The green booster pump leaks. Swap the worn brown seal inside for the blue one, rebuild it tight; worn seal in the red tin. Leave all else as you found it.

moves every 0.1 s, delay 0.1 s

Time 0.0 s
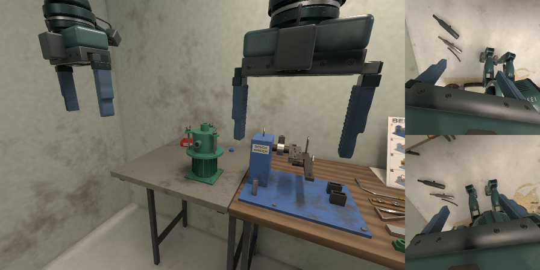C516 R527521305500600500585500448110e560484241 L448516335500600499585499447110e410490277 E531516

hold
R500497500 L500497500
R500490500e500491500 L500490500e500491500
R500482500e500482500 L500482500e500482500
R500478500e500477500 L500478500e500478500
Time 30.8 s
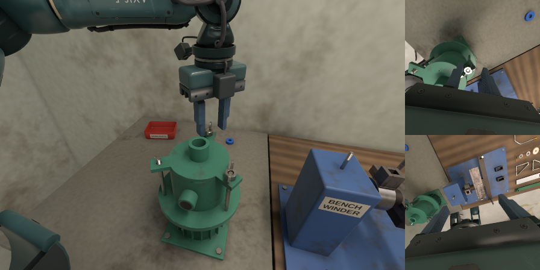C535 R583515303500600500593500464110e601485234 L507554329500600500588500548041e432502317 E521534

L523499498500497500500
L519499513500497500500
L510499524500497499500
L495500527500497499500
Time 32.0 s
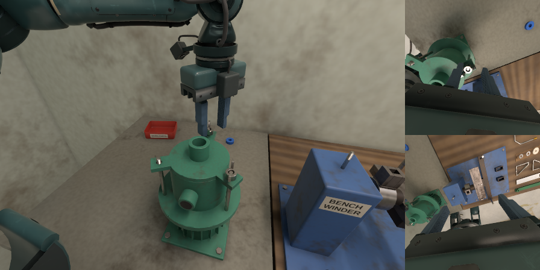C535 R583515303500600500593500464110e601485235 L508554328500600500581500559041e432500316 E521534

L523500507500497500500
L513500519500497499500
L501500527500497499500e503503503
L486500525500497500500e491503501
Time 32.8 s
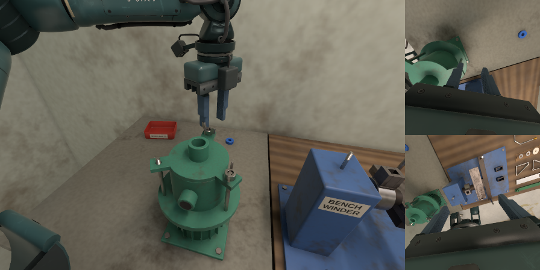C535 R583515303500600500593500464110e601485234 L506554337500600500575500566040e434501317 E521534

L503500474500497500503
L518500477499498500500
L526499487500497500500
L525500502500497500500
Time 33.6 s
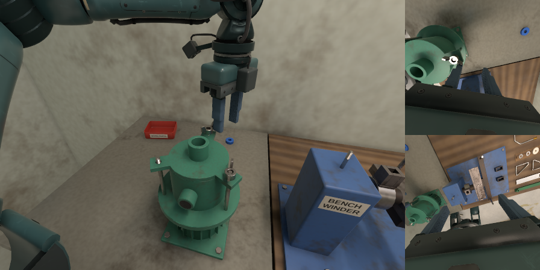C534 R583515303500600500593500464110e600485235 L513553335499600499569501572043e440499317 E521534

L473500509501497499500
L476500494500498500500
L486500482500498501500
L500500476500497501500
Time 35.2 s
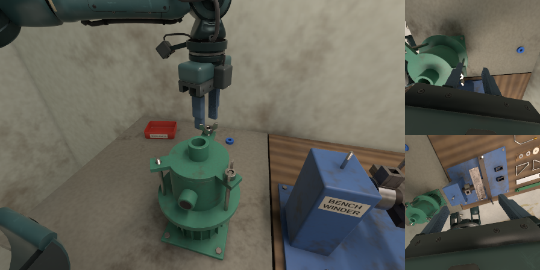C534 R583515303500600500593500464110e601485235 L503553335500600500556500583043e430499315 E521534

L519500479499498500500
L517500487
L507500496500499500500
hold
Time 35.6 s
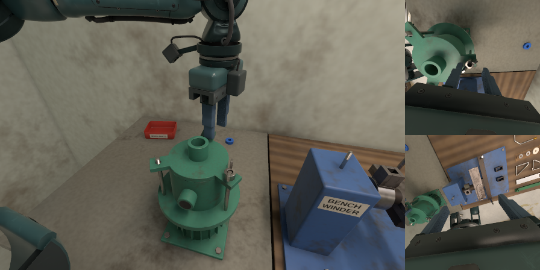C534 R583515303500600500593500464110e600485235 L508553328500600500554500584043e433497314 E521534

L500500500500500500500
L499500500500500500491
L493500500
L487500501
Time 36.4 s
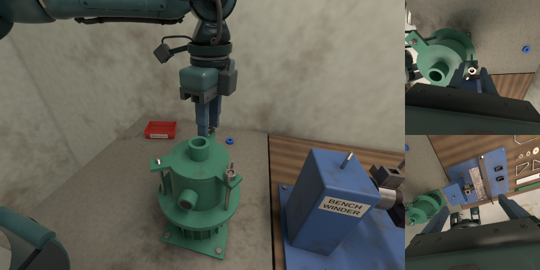C534 R583515303500600500593500464110e601485235 L505553329500600500553500585034e430498314 E521534

hold
hold
hold
hold
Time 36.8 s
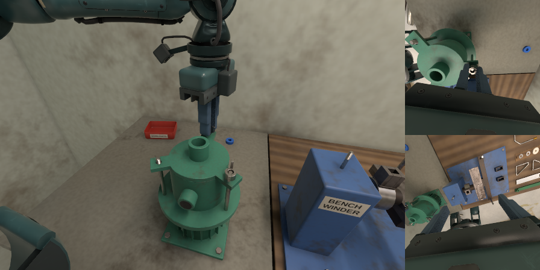C534 R583515303500600500593500464110e601485235 L504553328500600500553500585016e430498314 E521534

hold
L500498501
L500487501500501500500
L500477504500503500500
L500482512500505500500e505496498
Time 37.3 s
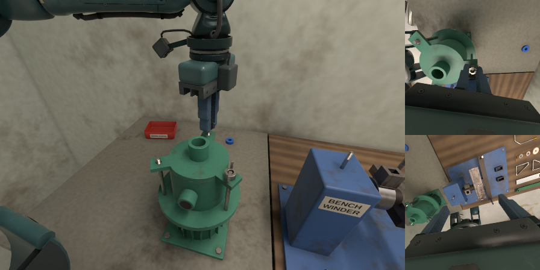C534 R583515303500600500593500464110e601485235 L504549329500600500554500584016e430498313 E521534

L500495523500506501500
L500512533500508501500
L500528539500510500500
L500539538500511500500
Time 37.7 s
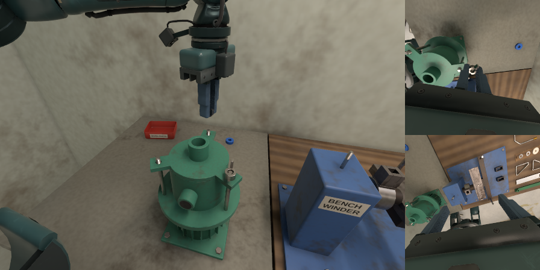C534 R583515303500600500593500464110e601485235 L504550340500600500563501578016e433499315 E521534

L500544533501511500500e505521515
L500549527501511500500e504521514
L500550522501511499500e504522513
L500553516500511500500
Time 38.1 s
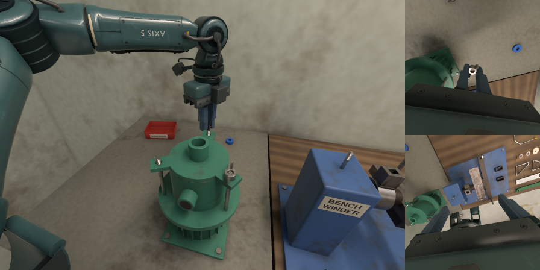C534 R583515303500600500593500464110e601485235 L504570353500600500575501566016e435509322 E521534

L500553512500511500500
L500554508500511500500
L500554506501510499500
L500547503501508499500e505519507
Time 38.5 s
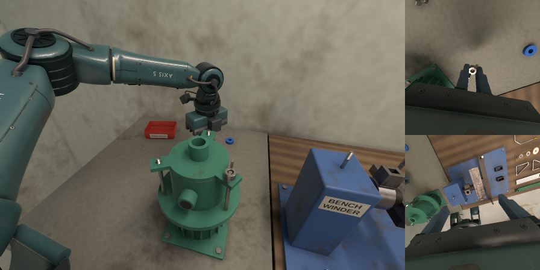C534 R583515303500600500593500464110e601485235 L504593358500600499585501553016e437519327 E521534

L500536501500506500500
L501523500
L500515500
L500507500
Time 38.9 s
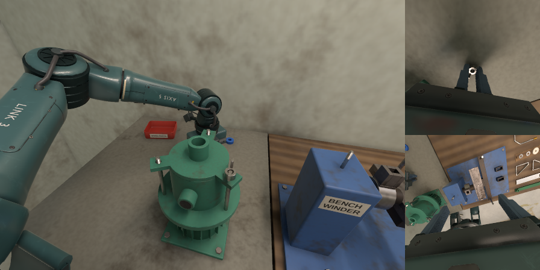C534 R583514303500600500593500464110e601485235 L505607358500600500588500547016e439526330 E521534

hold
L500503500500500500500
hold
L500503500500500500518
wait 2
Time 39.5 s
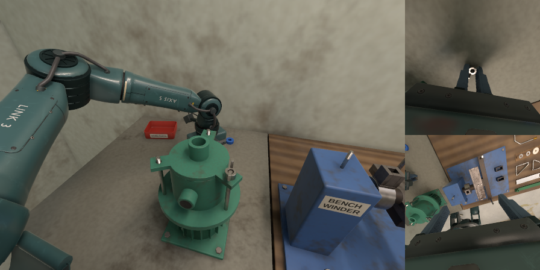C534 R583514303500600500593500464110e601485235 L505607358500600500588500547016e439527330 E521534

hold
L498498499
L499487499
L500473500
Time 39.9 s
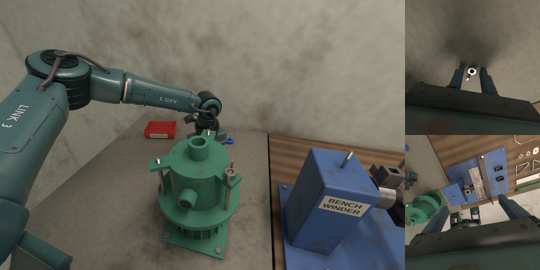C534 R583514303500600500593500464110e601485235 L504608358500600500588500547034e439527330 E521534

L500459499
L500449498500500500504
L501445495e496475491
L501445493e497475490
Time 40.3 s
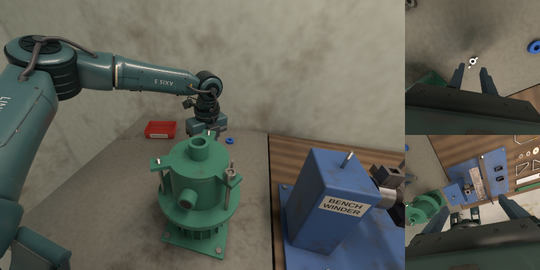C534 R583514303500600500593500464110e601485235 L504592358500600500588500547038e437520328 E521534

L502446489e498476489
L502448485500500500504e499478489
L503449480e499477488
L503451474e499478487
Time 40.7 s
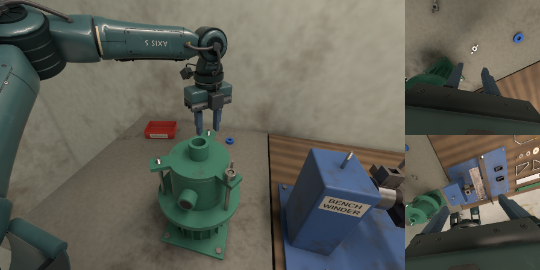C534 R583515303500600500593500464110e601485235 L505569353500600500588500547042e435510323 E521534

L504456468e499479487
L505461462e499480487
L506468456e499481486
L506476453e500483486
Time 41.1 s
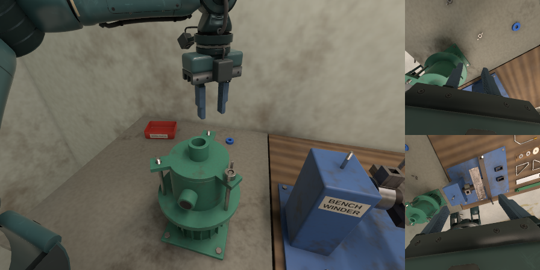C534 R583515303500600500593500464110e601485235 L507549340500600501588499547042e435501317 E521534

L507483449e500484487
L508490447499500500500e502485488
L508498446e503486489
L507506450e505489490
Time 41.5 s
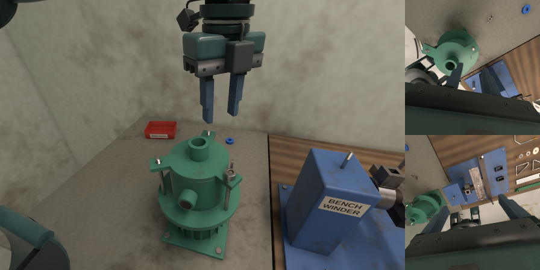C534 R583515303500600500593500464110e601485235 L510541319500600501588500547042e435494312 E521534

L505515464
L503520479
L501514491
hold
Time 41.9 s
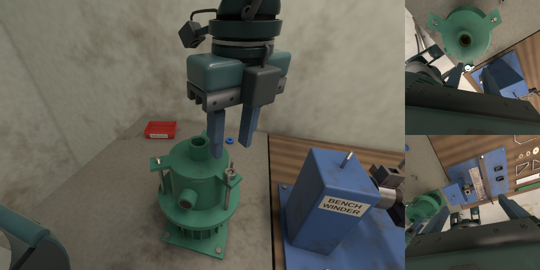C534 R583515303500600500593500464110e601485235 L512546303500600501588500547042e436491309 E521534

hold
hold
L501510501
L502519501
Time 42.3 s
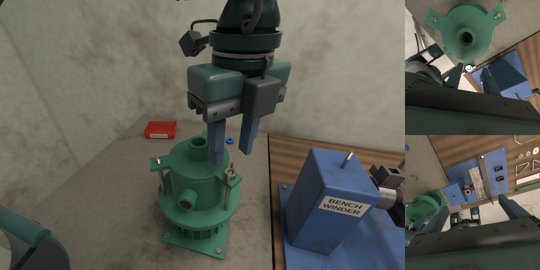C534 R583515303500600500593500464110e601485235 L512548302500600500588500547042e437491310 E521534

L501517500
L501509498
L507503489500499500500
L515500482500498500500e518490494
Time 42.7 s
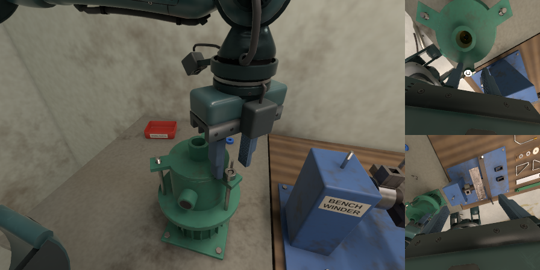C534 R583514303500600500593500464110e601485235 L513554301500600500588500547042e438493311 E521534

L522499487500497500500e523490494
L524500498500497500500
L518500513500497500500
L509500524500497499500
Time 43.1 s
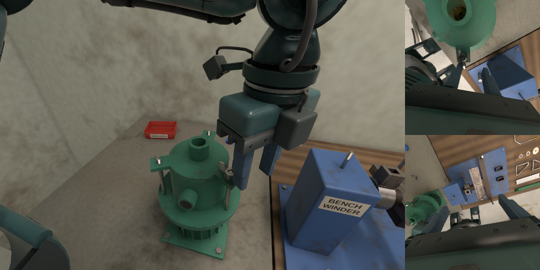C534 R583515303500600500593500464110e601485235 L521554298499600500586501551042e446490310 E521534

L495500528500497499500
L483500524500497500500
L476500512500497500500e476502499
L476500498500498500500
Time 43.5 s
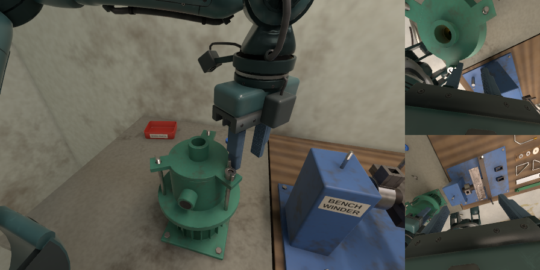C534 R583515303500600500593500464110e601485235 L518554308500600500584500555041e444493312 E521534

L484500484501498500500
L493500476501497501500
L507500474500497501500
L520499479499497500500
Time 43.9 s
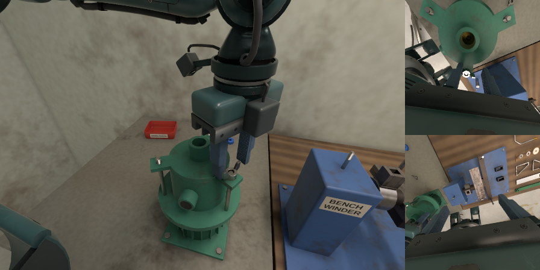C535 R583515303500600500593500464110e601485234 L513554301500600501581500558042e438491310 E521534

L526499493499497500500
L523500507500497500500e522497500
L512500519500497500500e509501502
L500500526500497499500e496505505
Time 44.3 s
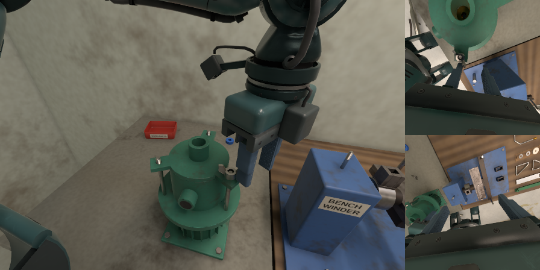C534 R583515303500600500593500464110e601485235 L522554300500600500579500562042e447489309 E521534

L486500525500497499500e483507505
L476500518500497500500e476505502
L475500503500498500500
L480500489500498500500
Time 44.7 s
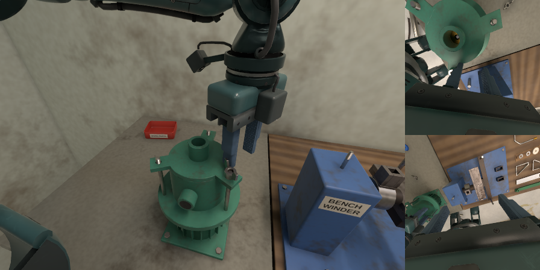C535 R583515303500600500593500464110e601485234 L516553309500600500576500565041e441491311 E521534

L491500478500497500500
L503500473500497501500
L517500478500497501500
L526500487500497500500
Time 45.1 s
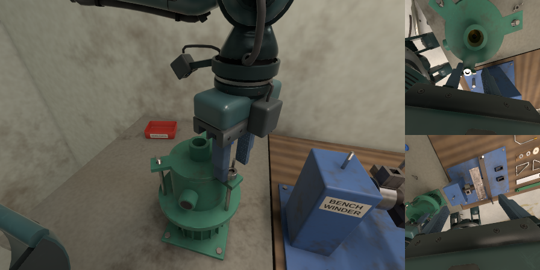C535 R583515303500600500593500464110e601485234 L514553300500600500573500568042e438490308 E521534

L525500502500497500500e523496499
L517499516500497499500e514500502
L504499524500497499500e500504505
L491500526500497499500e488507506
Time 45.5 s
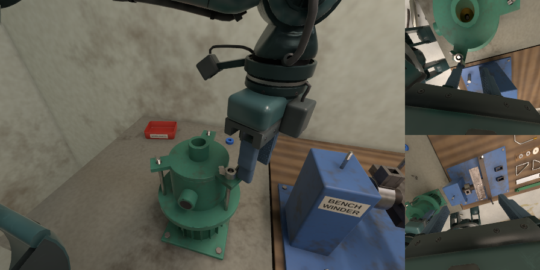C534 R583515303500600500593500464110e601485235 L522553302500600500570500571042e447488308 E521534

L479500520500497500500e478506503
L473500509500498500500e474504499
L477500494500498500500
L486500482500497500500
